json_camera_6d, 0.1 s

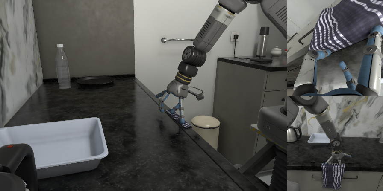R 94 58 839, -38 87 32, -83 -17 -54, 34, tips 0 -24 123, 96 0 109, 0 24 123, -96 0 109. Camera 1134, -1 -96 -28
{"arm": {"position": [0.094, 0.058, 0.839], "rotation": [0.411, 0.470, -0.781, -0.828, -0.167, -0.536], "gripper": 0.034, "thumb": [0.000, -0.024, 0.123], "index": [0.096, 0.000, 0.109], "middle": [0.000, 0.024, 0.123], "ring": [-0.096, 0.000, 0.109]}}

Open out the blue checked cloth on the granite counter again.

{"arm": {"position": [0.093, 0.060, 0.839], "rotation": [0.416, 0.482, -0.771, -0.823, -0.161, -0.545], "gripper": 0.039, "thumb": [0.000, -0.028, 0.124], "index": [0.093, 0.000, 0.112], "middle": [0.000, 0.024, 0.123], "ring": [-0.096, 0.000, 0.109]}}
